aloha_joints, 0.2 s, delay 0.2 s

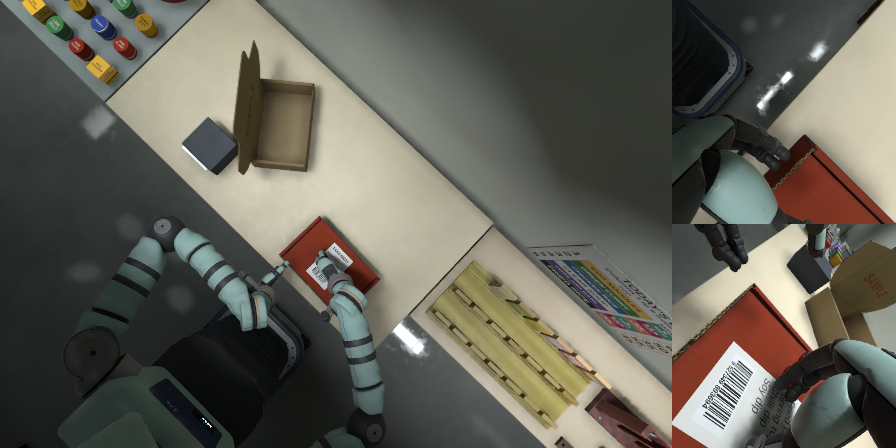R joints 71 34 -59 82 97 -65 -10, 550 -2 869, 11 -1 -99, 18 98 0, 43, tips 13 12 105, 18 68 106, 3 67 105. L joints 68 36 -62 120 100 -137 -43, 463 88 913, 86 7 -50, 50 -11 86, 61, tips 13 -3 104, 18 -76 106, 4 -76 106. Torso joints 228. Base. Camera 587 -2 2084, 5 6 -100, 69 -72 0
[1.194, 0.632, -1.087, 2.090, 1.740, -2.395, -0.756, 0.75, 0.013, -0.003, 0.104, 0.018, -0.076, 0.106, 0.004, -0.076, 0.106, 1.233, 0.595, -1.035, 1.425, 1.700, -1.128, -0.176, 0.53, 0.013, 0.012, 0.105, 0.018, 0.068, 0.106, 0.003, 0.067, 0.105, 0.228, 0.000, 0.000, 0.000]

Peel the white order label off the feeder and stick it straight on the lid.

[0.983, 0.926, -0.895, 2.289, 1.612, -2.298, -0.987, 0.77, 0.013, -0.002, 0.104, 0.018, -0.077, 0.105, 0.004, -0.077, 0.106, 1.232, 0.591, -1.035, 1.418, 1.707, -1.130, -0.182, 0.53, 0.013, 0.012, 0.105, 0.017, 0.067, 0.105, 0.003, 0.067, 0.105, 0.228, 0.000, 0.000, 0.000]
